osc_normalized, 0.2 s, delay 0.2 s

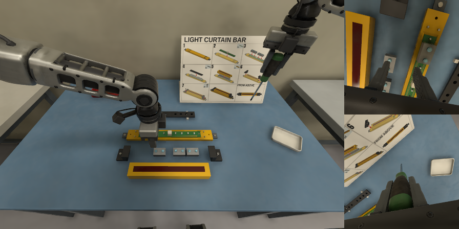R 526 -361 227, 0 0 -100, -48 -88 0, 29. L 367 50 66, 1 0 -100, 100 -5 1, 46. Base. Head -2 49. Camera 118 -3 471, 66 -3 -75, -4 -100 0

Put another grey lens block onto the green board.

[0.000, 0.000, 0.000, 0.000, 0.000, 0.000, 0.65, -0.024, -0.010, -0.074, 0.000, 0.000, 0.000, 0.16, 0.000, 0.000, 0.000, 0.000, 0.000]
